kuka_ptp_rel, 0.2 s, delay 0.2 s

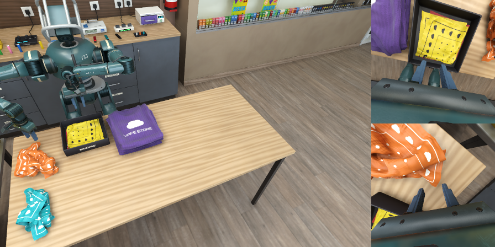R joints 110 75 -121 120 -91 78 89, 369 -335 81, 0 0 -100, -71 -71 0, 44. L joints 105 9 -89 110 99 -89 101, 334 -41 198, 11 0 -99, -1 -100 0, 35. Torso joints 355. Base. Camera 1474 47 1102, -61 34 -72, 43 90 6

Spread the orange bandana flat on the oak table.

R: PTP_REL {A1 -2.09, A2 -0.78, A3 -0.70, A4 -0.70, A5 -1.52, A6 -2.28, A7 -4.19}
